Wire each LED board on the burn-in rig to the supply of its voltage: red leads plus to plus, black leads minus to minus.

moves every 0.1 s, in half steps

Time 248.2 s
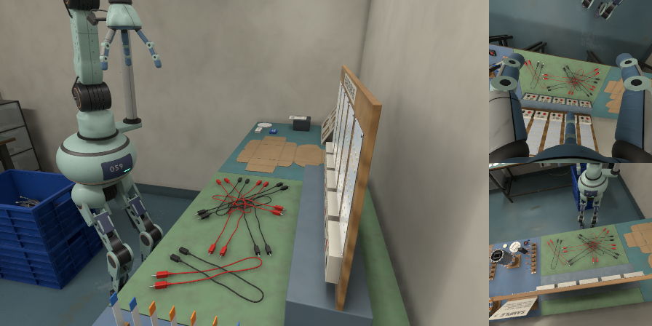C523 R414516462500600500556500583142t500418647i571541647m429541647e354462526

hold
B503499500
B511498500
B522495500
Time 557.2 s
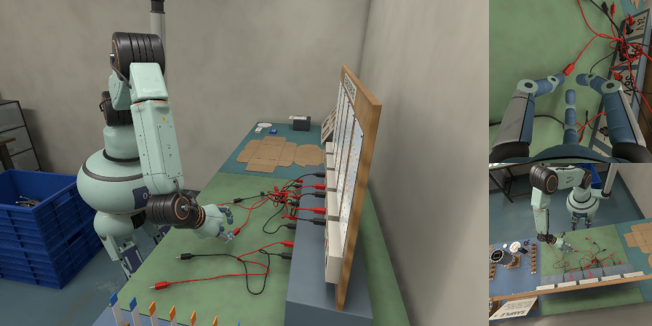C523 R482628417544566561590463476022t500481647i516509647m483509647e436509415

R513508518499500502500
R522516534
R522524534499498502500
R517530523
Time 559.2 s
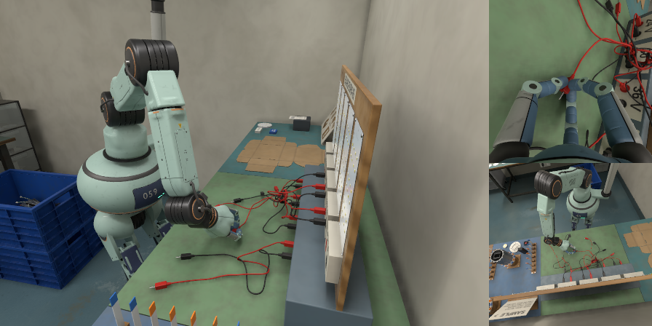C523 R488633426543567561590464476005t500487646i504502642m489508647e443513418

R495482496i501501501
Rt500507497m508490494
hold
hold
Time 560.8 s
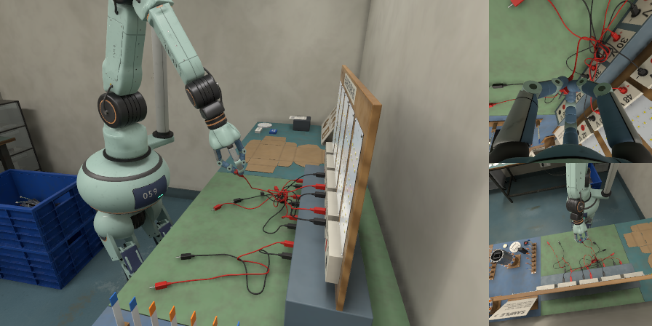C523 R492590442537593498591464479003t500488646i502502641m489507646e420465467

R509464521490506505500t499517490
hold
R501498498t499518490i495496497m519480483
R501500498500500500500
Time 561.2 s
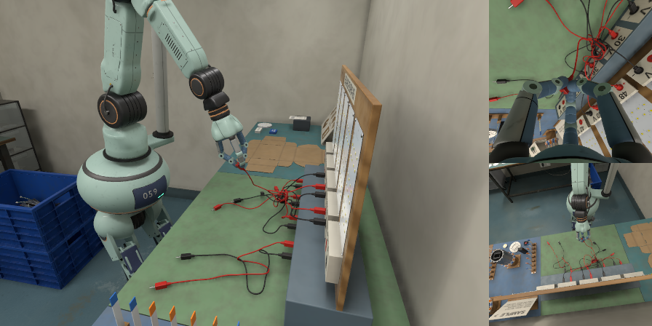C523 R493586443535593494591464478003t500488646i502502641m489507646e416464471

hold
Rt499518489i496497498
hold
R499496504495500490500
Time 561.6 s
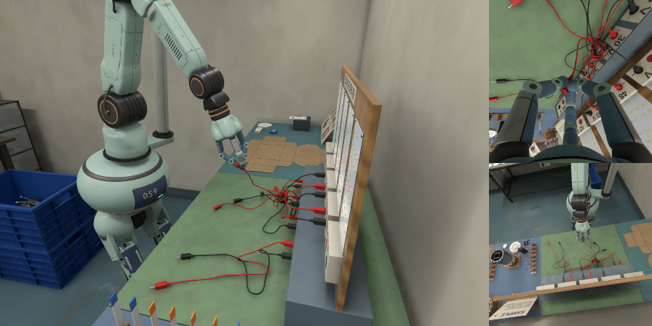C523 R493586443537593494590463478003t500487646i502501641m488507646e416464471

R498490510490500481500t499518489i497498499m519480483
R500482513484498479500
R501478515482496480500
R503478516478496485500
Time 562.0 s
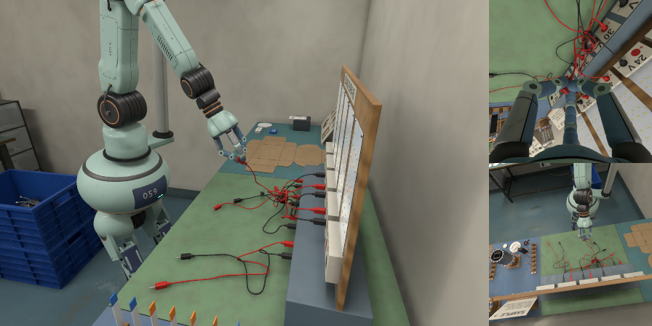C523 R493583445549586485585449484003t500488646i502502642m488507646e410462474

R503480516476496489500t499518489i498498499m519479483
R504476518474494495500t499519489i499498499
R503474520473494498500t499519489
R503474520472496500500t499519489i499499500
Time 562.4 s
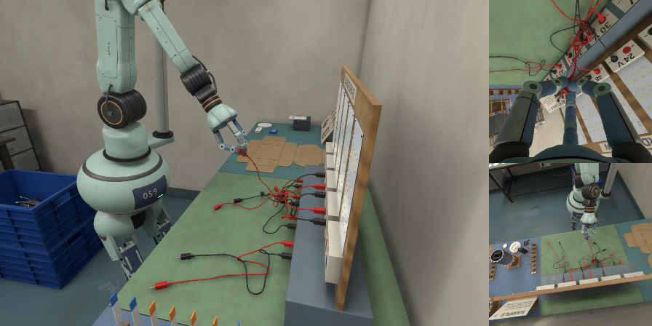C523 R494577449555578470582442500003t500488646i503502642m488507646e405460477

R506474519473496505500t499519489i500499500
R506474519475496510500t499519489
R507474520476498512500t499519489
R506474517479500516500t499519489
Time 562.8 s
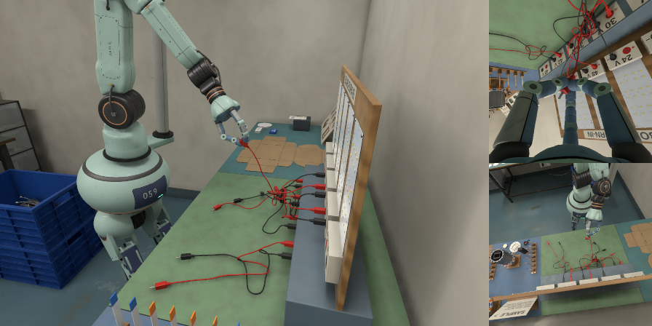C523 R495571453550575456586450512004t500488646i503502642m488507646e404460478

R506476517482502519500t499519489
R507476515485506524500t499519489
R509478516489508528500t498519489
R508482514497510531500t498521487i496497498m522477480
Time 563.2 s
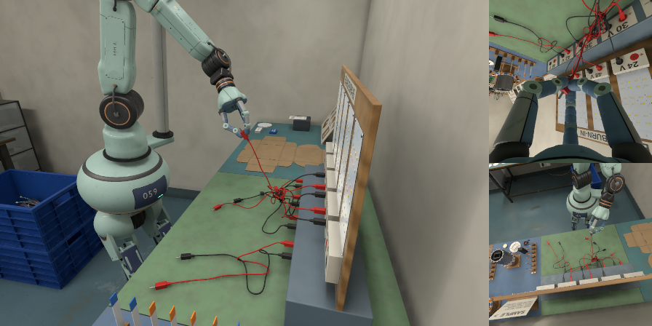C523 R496566456534578447594468513004t500488646i503502642m488507646e408461479

R507484509503512533500t498521486i497497498
R504490506504508523500t498519488i500499500m519479482
Rt498519489
R500500500499500502500t498521487i497497498m523477479
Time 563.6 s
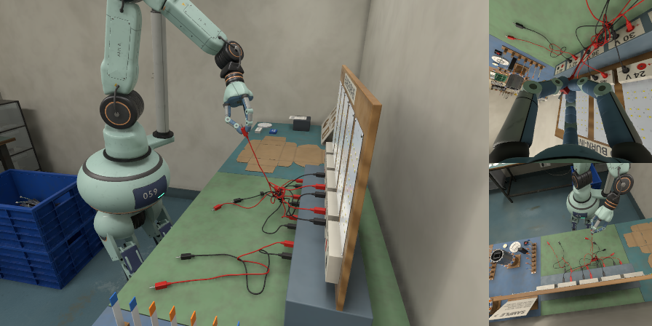C523 R497564457521582447598480508004t500488645i504502642m489507646e413462480

Rt498524484i493495495m526476475
Rt498526482i490494493m528475472
R498496499t498525484
R496492500t498524485m526475474
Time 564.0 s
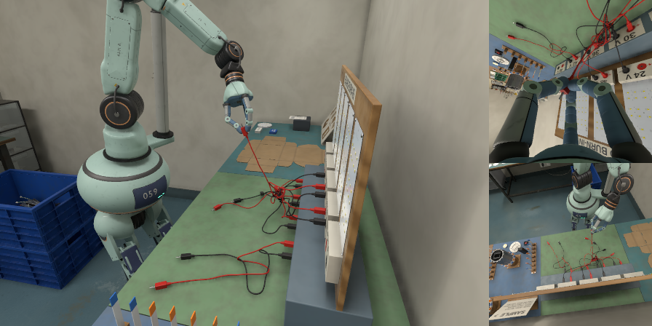C523 R497564457521582447598481508003t500488645i503502642m489507646e413462480

R493490502t498524485
R493490502t498524484i491494494
R496490500t498524484
R496490500t498524484
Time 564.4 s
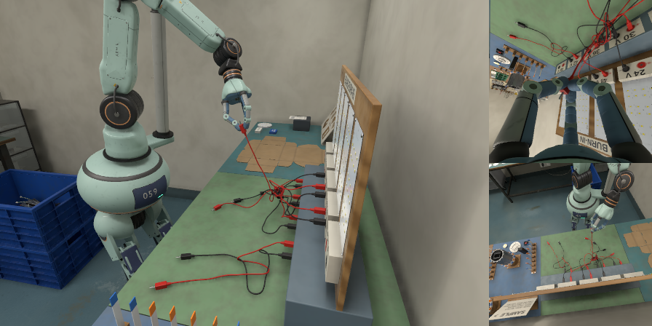C523 R495562458521582447598481508003t500488645i503502642m489507646e411461479

R496488500t498524484m526474473
R494488500t498524484i492495494
R496490500t498524485m526474474
R495490502t498524485i492495495
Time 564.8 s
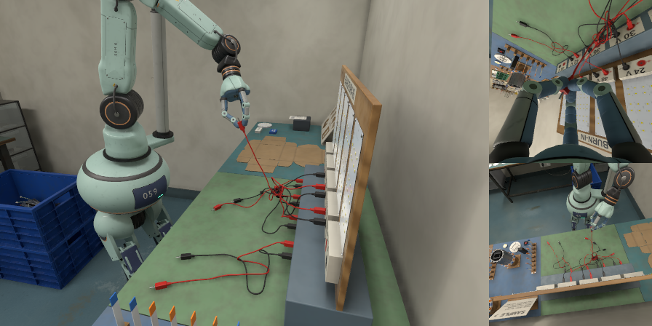C523 R494560458521582447598480508003t500488645i503502642m489507646e409461479

R495490502t498524484
R493490502t498524484
R494490500t498524484i493496495
R496488500t498524485m525474474
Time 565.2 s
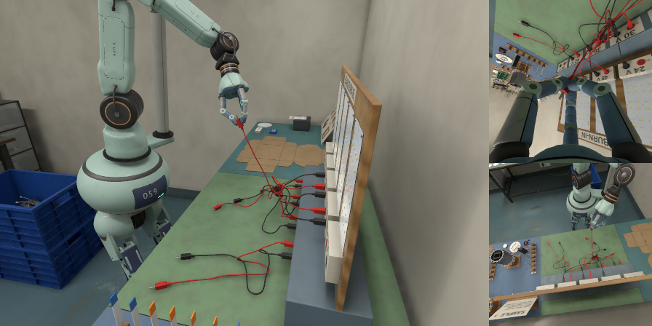C523 R493557458521582447598481508003t500488645i503502642m489507646e407461479

R496488500t498523485i493496496
R495490502t498523485
R493490502t498524484
R494488500t498524485i494496496
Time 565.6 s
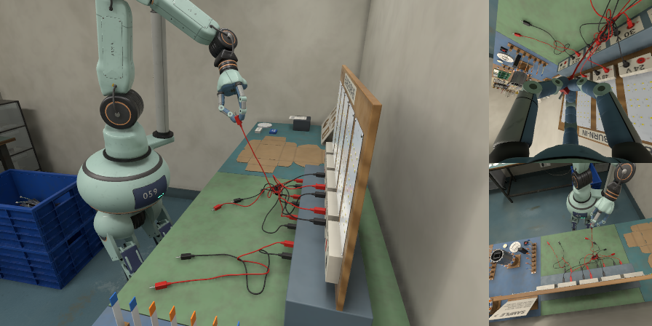C523 R492555458521582447598480508003t500488645i503502642m489507646e404460479

R496488500t498524485m525473474
R495490502t498523484i494497496
R495490502t498523484
R494490500t498523485i495497497
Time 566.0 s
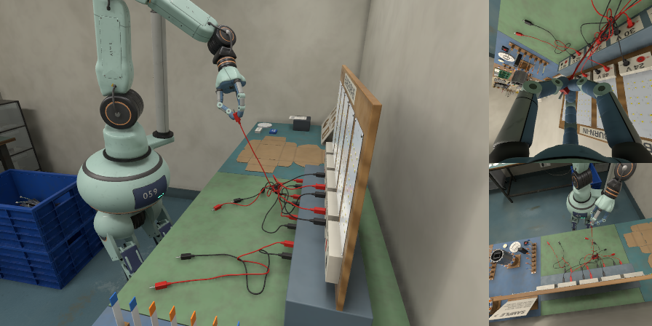C523 R491553458521582447598481508003t500488645i503502642m489507646e402460478

R494488500t498524485
R493488502t498524484i494496496m526473473
R495488502t498524484
R496490500t498524484
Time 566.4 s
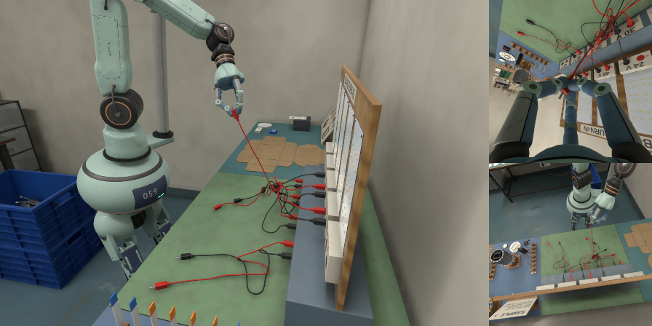C523 R490551458521582447598480508003t500488645i503502642m489507646e400460478

R494490500t498524484
R494488500t498524484i494497497
R495488502t498524484
R495488502t498524484
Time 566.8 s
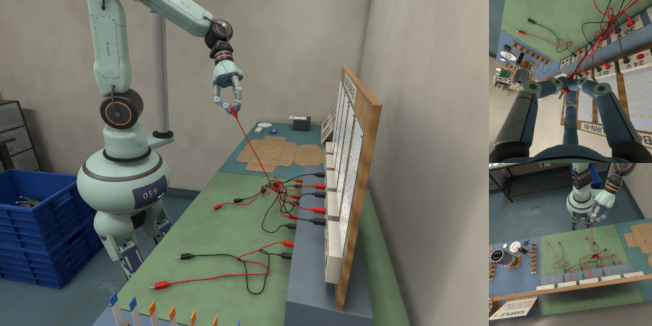C523 R489548459521582447598480508003t500488645i503502642m489507646e398460478

R493488502t498524484i495497497
R494488500t497524484
R494490500t497524485
R495490502t497524485m525474474
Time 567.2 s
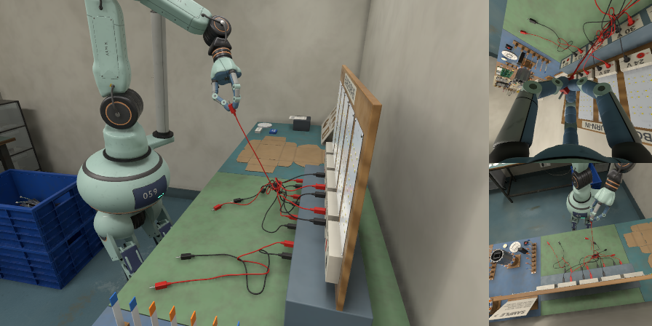C523 R488546459521582447598481508003t500488645i503502642m489507646e396459478

R495488502t497524484
R493486502t497524484
R493488502t498524484
R496490500t498524484
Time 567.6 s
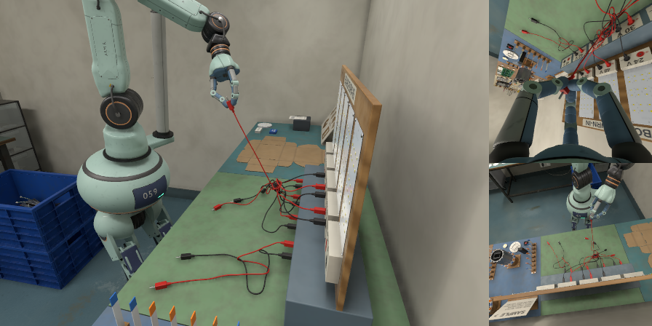C523 R486544459521582447598480508003t500488645i503502642m489507646e394459477

R496490500t498524484
R493488502t498524484
R493488502t498524484
R493488502t498524484
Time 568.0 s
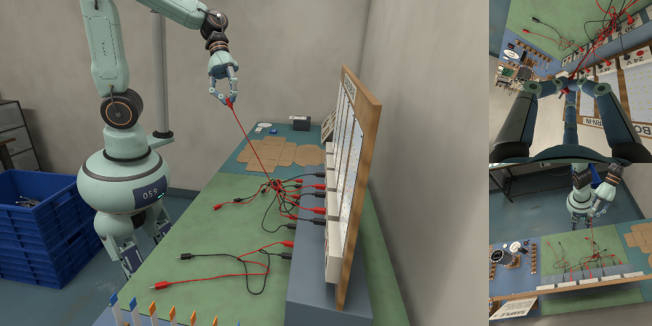C523 R486542459521582447598480508003t500488645i503502642m489507646e392459477

R493488502t497524484
R493488502t497524484
R496488500t497524484
R496488500t497524484
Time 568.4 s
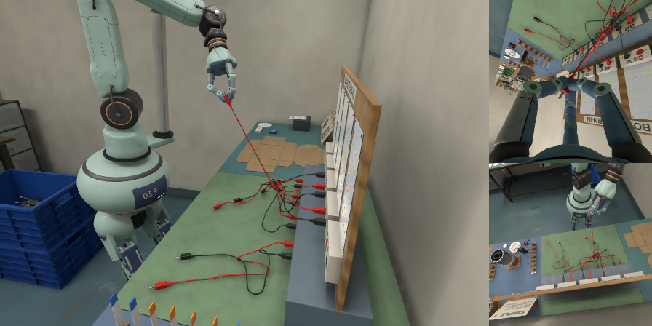C523 R484539459521582447598480508003t500488645i503502642m489507646e390459476

R493488502t497524484
R493488502t497524484
R494488500t497524484
R494490500t497524484
